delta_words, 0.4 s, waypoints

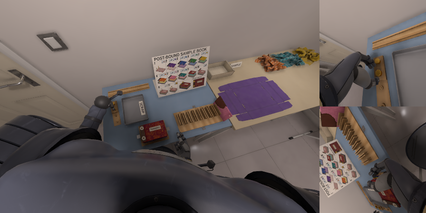R 110 611 130, -37 -3 93, 38 91 17, 16, tips 15 32 125, 24 62 125, 7 63 126, -9 40 66, -21 39 59. L -338 676 341, 5 100 -5, 64 -7 -76, 36, tips 15 -21 124, 24 -72 125, 6 -73 125, -10 -41 66, -22 -39 59. Base. Head 13 63. Camera 736, 0 89 45, 100 0 0

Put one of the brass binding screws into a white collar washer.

R right 0 close 1t500500500i500500500m500500500r500500500l500500500 L left 2 down 13 tipaway 3 ccw 9 tipleft 3t500500500i500500500m500500500r500500500l500500500 B500500500
